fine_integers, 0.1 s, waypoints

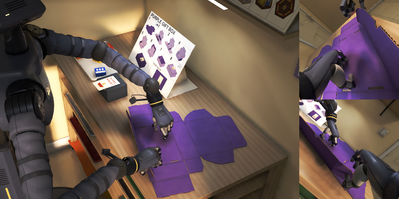R 481 -209 53, 40 24 -88, 76 45 47, 28, tips 16 17 107, 16 77 107, 7 43 74, -10 40 66, -21 39 60. L 557 2 -1, 0 -1 -100, -30 95 -1, 27, tips 16 -18 106, 16 -75 107, 6 -44 74, -10 -40 66, -21 -39 60. Base. Camera 264 -1206 1178, 16 77 -62, 98 -20 0
48060,-20944,5293,14076,24615,6096,2801,1629,1689,10678,1634,7650,10728,661,4328,7369,-984,4048,6623,-2130,3894,5954,55662,158,-126,-4838,31020,-142,2675,1592,-1777,10648,1628,-7540,10734,622,-4363,7415,-982,-4014,6604,-2145,-3905,5952,0,0,0

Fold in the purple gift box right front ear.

49806,-19958,5668,11994,26064,6449,2745,1528,1723,10671,1635,7658,10727,662,4352,7281,-995,4043,6591,-2085,3901,5939,55616,267,-1629,-5031,31086,0,3005,1616,-1680,10643,1478,-8083,11033,622,-4363,7373,-994,-4007,6564,-2131,-3905,5904,2,-2,-6
